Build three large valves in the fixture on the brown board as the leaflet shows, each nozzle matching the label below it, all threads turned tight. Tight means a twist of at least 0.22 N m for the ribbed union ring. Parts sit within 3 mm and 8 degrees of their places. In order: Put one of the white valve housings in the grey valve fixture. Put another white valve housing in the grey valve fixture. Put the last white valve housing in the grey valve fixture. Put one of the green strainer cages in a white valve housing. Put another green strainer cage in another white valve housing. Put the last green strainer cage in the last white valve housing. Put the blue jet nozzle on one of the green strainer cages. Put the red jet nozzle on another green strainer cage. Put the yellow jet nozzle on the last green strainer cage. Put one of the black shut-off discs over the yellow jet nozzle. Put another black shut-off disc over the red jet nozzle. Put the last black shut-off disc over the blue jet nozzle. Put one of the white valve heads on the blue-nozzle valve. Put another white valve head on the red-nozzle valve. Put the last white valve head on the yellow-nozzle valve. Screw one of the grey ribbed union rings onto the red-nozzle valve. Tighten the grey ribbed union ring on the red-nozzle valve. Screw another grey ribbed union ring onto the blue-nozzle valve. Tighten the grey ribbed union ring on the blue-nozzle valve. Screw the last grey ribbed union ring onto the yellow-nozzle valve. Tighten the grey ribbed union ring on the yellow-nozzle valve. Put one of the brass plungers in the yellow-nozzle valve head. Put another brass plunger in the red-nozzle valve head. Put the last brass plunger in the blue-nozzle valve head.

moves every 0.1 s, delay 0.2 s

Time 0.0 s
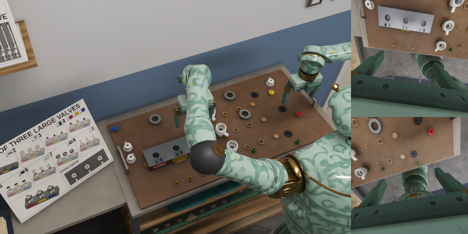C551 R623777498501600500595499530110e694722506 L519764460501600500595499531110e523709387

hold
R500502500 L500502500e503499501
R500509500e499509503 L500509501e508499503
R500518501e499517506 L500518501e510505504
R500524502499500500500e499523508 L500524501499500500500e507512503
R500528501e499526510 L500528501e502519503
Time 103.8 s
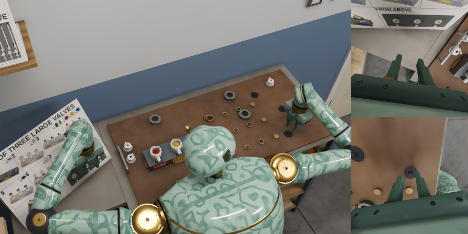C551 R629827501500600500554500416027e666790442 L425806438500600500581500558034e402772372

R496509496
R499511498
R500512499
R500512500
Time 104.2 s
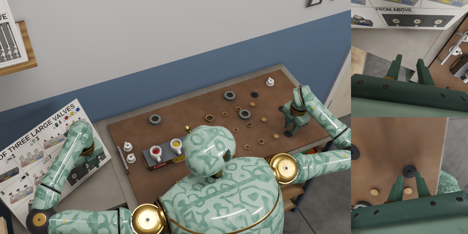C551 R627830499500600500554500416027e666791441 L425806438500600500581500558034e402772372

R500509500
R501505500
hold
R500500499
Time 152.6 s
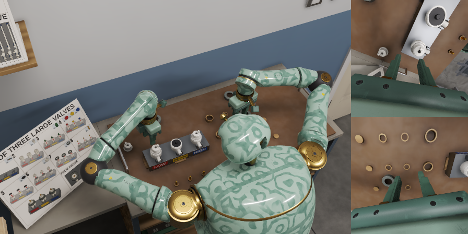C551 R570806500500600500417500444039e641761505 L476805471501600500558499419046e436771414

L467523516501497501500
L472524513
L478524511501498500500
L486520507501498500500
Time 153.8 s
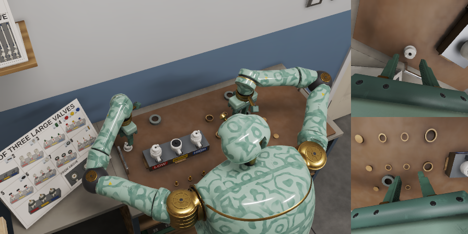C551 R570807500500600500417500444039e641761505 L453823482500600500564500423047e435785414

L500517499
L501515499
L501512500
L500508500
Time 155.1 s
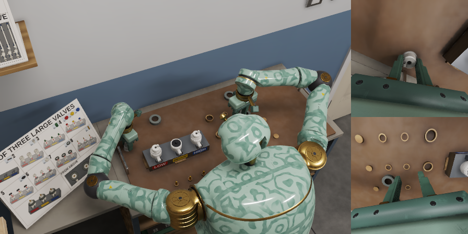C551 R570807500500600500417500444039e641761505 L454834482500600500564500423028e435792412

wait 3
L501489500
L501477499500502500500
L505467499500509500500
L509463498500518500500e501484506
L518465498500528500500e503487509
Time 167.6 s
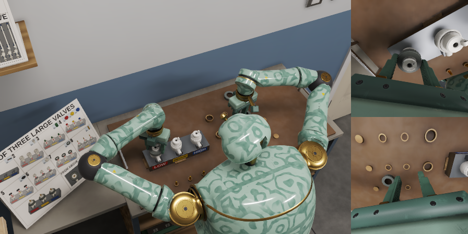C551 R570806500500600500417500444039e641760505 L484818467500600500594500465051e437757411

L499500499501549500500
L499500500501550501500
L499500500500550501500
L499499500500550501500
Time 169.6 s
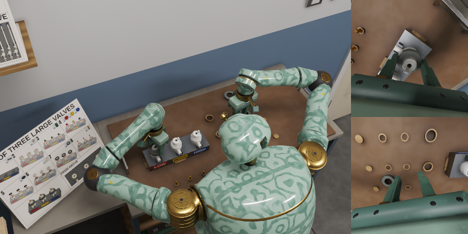C551 R570807500500600500417500444039e641760505 L484819467501600500437501577051e436785416

L498500500500512502500
L499500500
L499500500501500501500
hold
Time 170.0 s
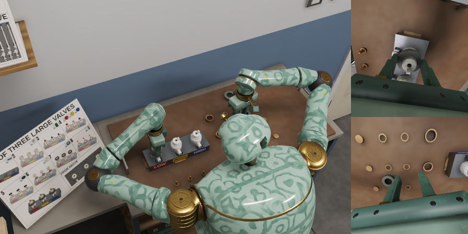C551 R570806500500600500417500444039e641760505 L484819467500600499464501593051e436787417

L500500500500500500500
hold
hold
hold
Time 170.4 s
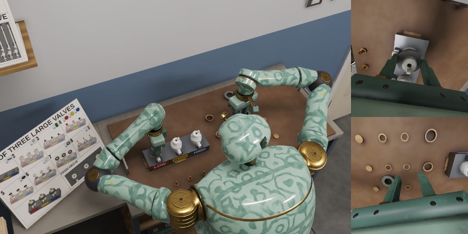C551 R570806500500600500417500444039e641761505 L484819467501600499465501594051e436787417

L500499500500500500500
hold
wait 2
L500500499501500500511
hold
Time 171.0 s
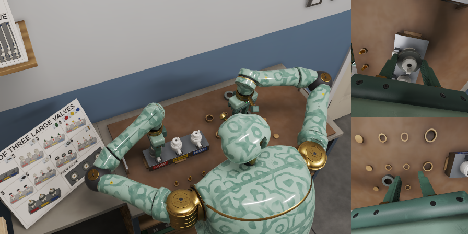C551 R570806500500600500417500444039e641760505 L484819467501600499465502594051e436787417

hold
L500499500501491501500
L500499500501477501500
L500499500500464501500
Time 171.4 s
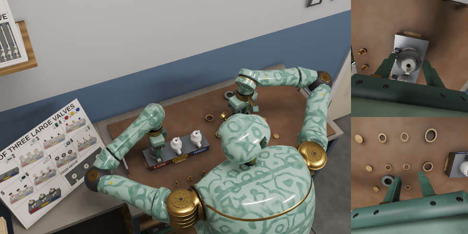C551 R570806500500600500417500444039e641760505 L484819467501600499464501593062e436787417

L500499500500455500500
L500499499501450500500
L500499499501449500500
L501499499500449499500
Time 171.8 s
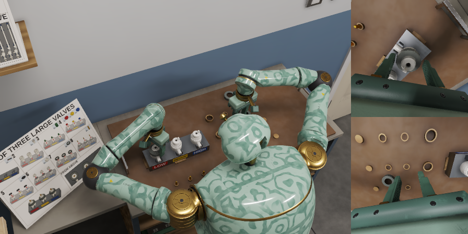C551 R570806500500600500417500444039e641760505 L484819467500600500419500558062e436782416

L501500500500449499500
L500500500500449500500
L500499499500449500500
L500499499501449500500
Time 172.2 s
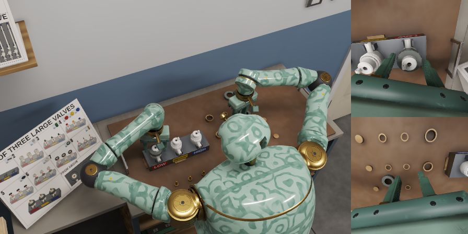C551 R570806500500600500417500444039e641760505 L484819467500600500401500485062e435775414

L501499499501449500500
L501499500500450500500
L501499500500449500500
L501499499500449500500
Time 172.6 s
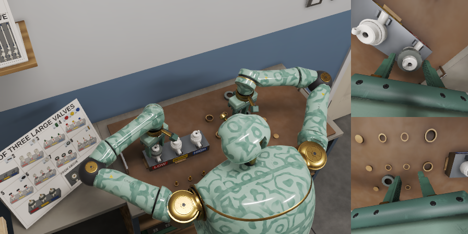C551 R570806500500600500417500444039e641760505 L484819467500600500440500420062e435769412

L500499499500449499500
L500499500500449499500
L500499500500449500500
L501499499500449500500
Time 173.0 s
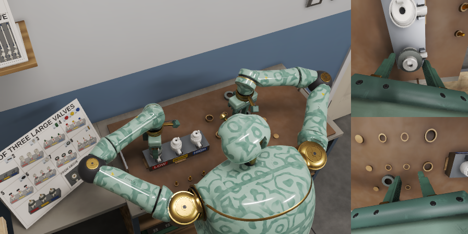C551 R570806500500600500417500444039e641760505 L484819467500600500504500400062e436763412

L501499499500449500500
L501500499500449500500
L501500500500449500500
L500499500500449500500
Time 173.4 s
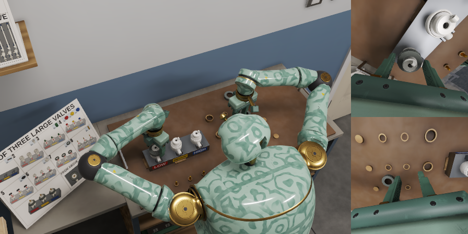C551 R570806500500600500417500444039e641760505 L484819467500600500579500439062e437757411

L500499499500449500500
L501499499500449500500
L501499500500449500500
L500499500500449500500
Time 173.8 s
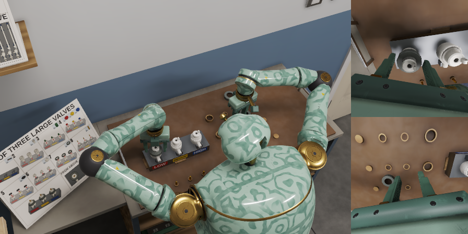C551 R570806500500600500417500444039e641760505 L484819467500600500599500511062e440751410

L500499499501450500500e503493498
L500499499501454500500e500500499
L500500499500462499500e500502501
L500500500500475499500
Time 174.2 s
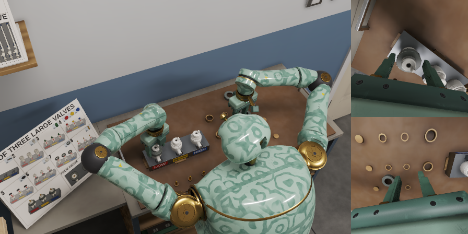C551 R570806500500600500417500444039e641760505 L484819467499600500564500577062e442745410

L501499500500489500500
hold
L500500499500500500460
L500500499500501500460
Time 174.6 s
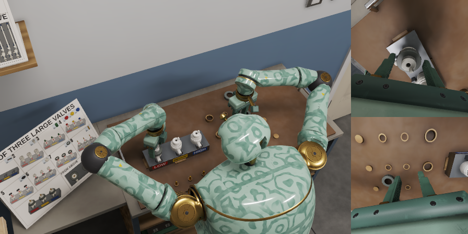C551 R570806500500600500417500444039e641760505 L484819467500600500537500593062e442745410

L500500500500501500460
L500500500500500500490
L500500499500500500490
L500500499500505500490
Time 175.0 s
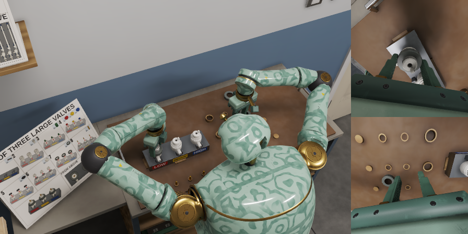C551 R570806500500600500417500444039e641760505 L484819467500600500538500593052e442745410

L500500499500513500500
L500501500500527500500
L500501500500542500500
L500500500500550501500
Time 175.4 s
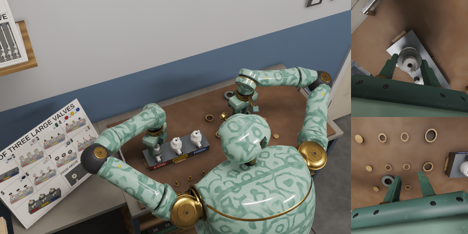C551 R570806500500600500417500444039e641760505 L484819467500600500550500586052e442746410

L499500500500553501500
L499500500501554500500
L499500500501553500500
L499500500500552501500
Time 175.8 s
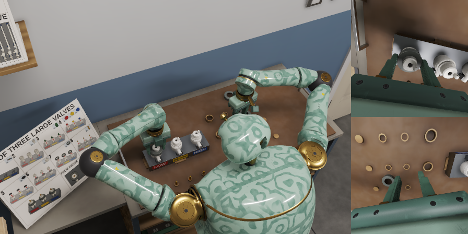C551 R570806500500600500417500444039e641760505 L484819467500600499596500529052e439752410

L499500500500553501500
L499500500501553501500
L499500500501553501500
L499500501501553501500
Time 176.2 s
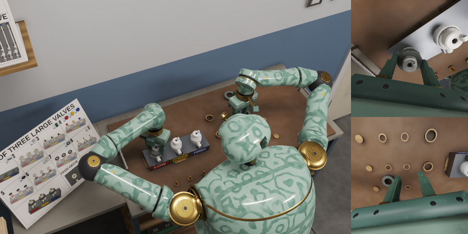C551 R570806500500600500417500444039e641760505 L484819467501600499587499451052e437759411

L499500501501553501500
L499500501501553501500
L499500501501553501500
L499500501501553500500
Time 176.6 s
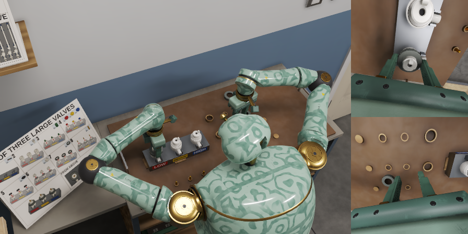C551 R570806500500600500417500444039e641760505 L484819467500600499526499403052e436765412

L499500501501553500500
L499500501501553500500
L500500501501553501500
L500500500501552500500
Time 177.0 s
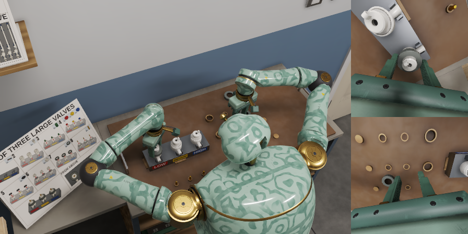C551 R570806500500600500417500444039e641760505 L484819467500600499448499414052e435772413

L500499500501553500500
L499499500501553500500
L500500500500553500500
L500500500500553501500
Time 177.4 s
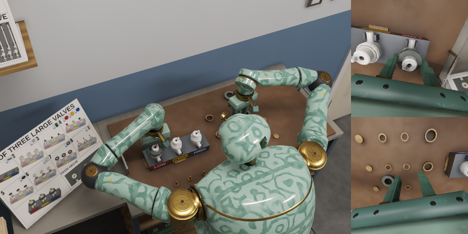C551 R570806500500600500417500444039e641760505 L484819467500600500403500477052e435778414

L500500500500553501500
L499500500500553500500e501506501
L499500500500553500500
L499499499500552501500
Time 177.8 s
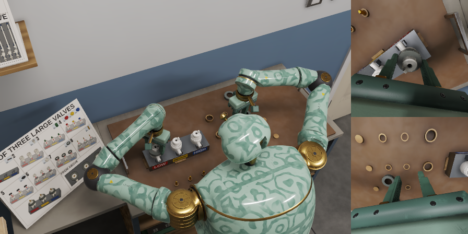C551 R570806500500600500417500444039e641760505 L484819467500600500416500554052e436784416

L499499500500552501500
L499500500500544501500
L499501500500530501500
L499501500500517501500
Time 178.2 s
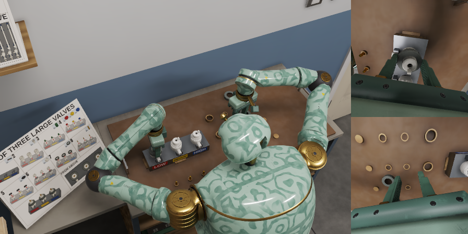C551 R570806500500600500417500444039e641760505 L484819467500600499478501598052e437789417

L499500500
hold
hold
L500500500500500500500
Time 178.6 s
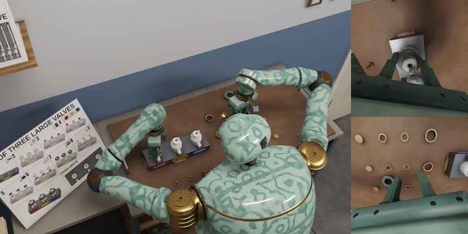C551 R570806500500600500417500444039e641760505 L484819467500600499500501600052e437791418

hold
hold
hold
L500500500500500500500
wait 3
L500500500500500500511
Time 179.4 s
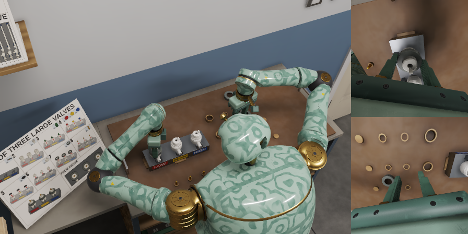C551 R570806500500600500417500444039e641760505 L484819467501600499501501600052e437791418

hold
hold
hold
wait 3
L500499499501490501500
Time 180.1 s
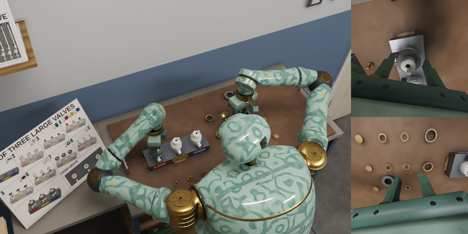C551 R570806500500600500417500444039e641760505 L484819467501600499501501600063e437791418

L500499499501476501500
L500499499501462500500
L500500499501452500500e495481493
L500500499501448500500
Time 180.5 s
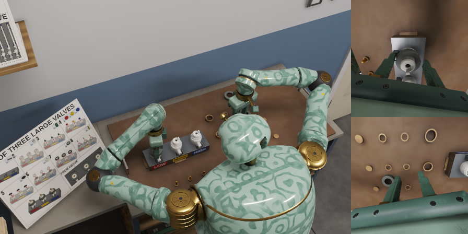C551 R570806500500600500417500444039e641760505 L484819467500600500476500597063e437789418

L500499499500447499500
L500499499500446499500
L501499500501446500500
L501499500501446500500
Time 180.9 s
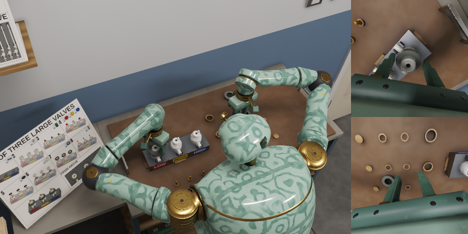C551 R570806500500600500417500444039e641760505 L484819467500600500414500552063e435781415

L500499499500446500500
L500499499500446500500
L500499499500446500500
L501499499501447500500
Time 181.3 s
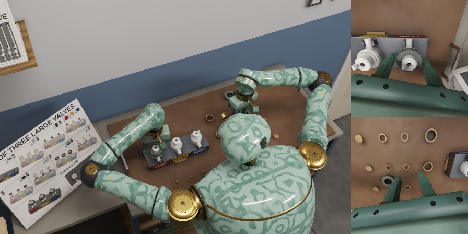C551 R570806500500600500417500444039e641760505 L484819467500600500404500472063e435774414

L501499500501446500500
L501499500500446499500
L500499500500447499500
L500499499500446500500e502490499
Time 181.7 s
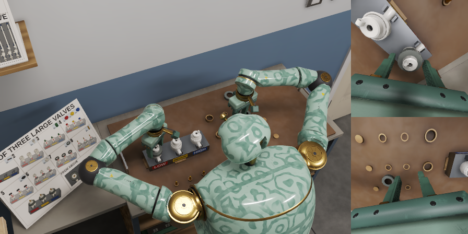C551 R570806500500600500417500444039e641760505 L484819467500600500454500411063e435768412

L501499499500446500500
L501500499500446500500
L500500499500446500500
L501499499500447500500
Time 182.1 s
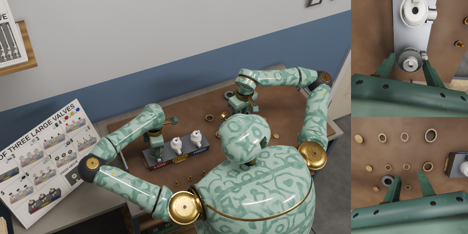C551 R570806500500600500417500444039e641760505 L484819467500600500534500406063e436763412

L501499500500447500500
L501499500500446500500
L500499499500446500500
L500499499500447499500
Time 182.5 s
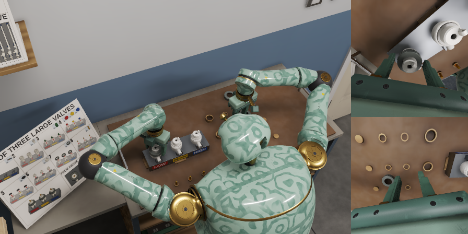C551 R570806500500600500417500444039e641760505 L484819467499600500592500460063e438756411

L501500500500447499500
L501500500500446500500
L500499499500446500500
L500499499500453500500e504490498
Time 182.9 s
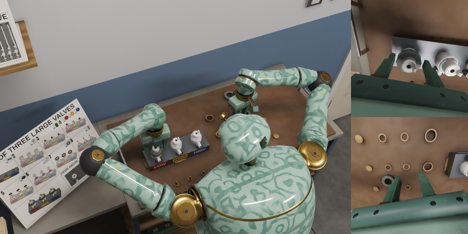C551 R570806500500600500417500444039e641760505 L484819467500600500592500539063e440750410

L500499499500462500500e501498500
L500499500500476500500
L500499500500490500500
hold
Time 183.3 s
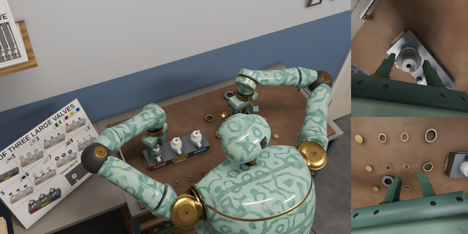C551 R570806500500600500417500444039e641760505 L484819467500600500550500587063e442745410

L500500499501501500460
L500500499501501500460
L501500499500500500460
L501500500500500500490
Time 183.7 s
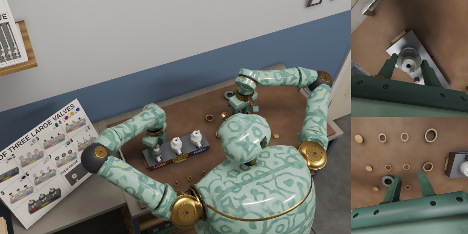C551 R570806500500600500417500444039e641760505 L483819467500600500546500589052e442745410

L501500500500500500490
L501500500500506500490
L501500500500514500500
L500501499500528500500
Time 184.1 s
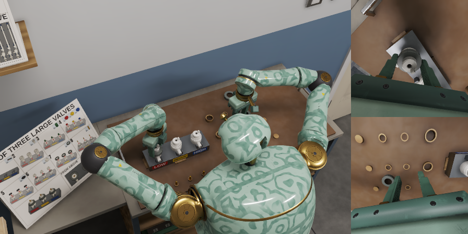C551 R570806500500600500417500444039e641760505 L484819467500600500547500588051e442745410

L500501499500543500500
L500501499500552500500
L500501500500553500500
L500500500500554500500
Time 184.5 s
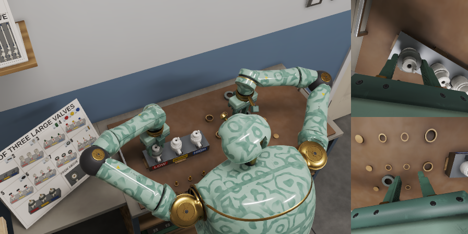C551 R570806500500600500417500444039e641760505 L484819467500600500583500555051e440749410

L499500500500554501500
L499500500500553501500
L499500500500552500500
L499500500501553500500
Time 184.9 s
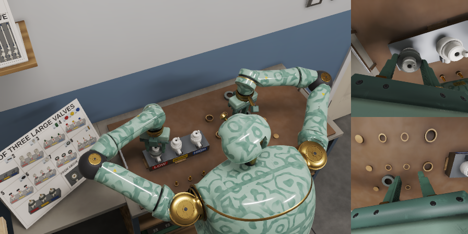C551 R570806500500600500417500444039e641760505 L484819467500600500599500487051e438756411

L499500500501553501500
L499500500501553501500
L499500500501553501500
L499500500501552501500
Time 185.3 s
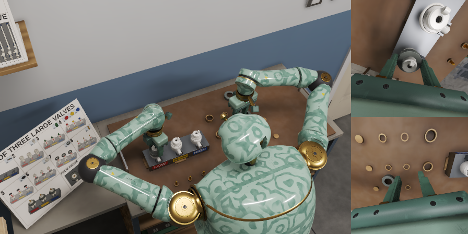C551 R570806500500600500417500444039e641760505 L484819467501600499552499415051e436763411

L499500501501553501500
L499500501501553501500
L499500501501553501500
L499500501501553500500
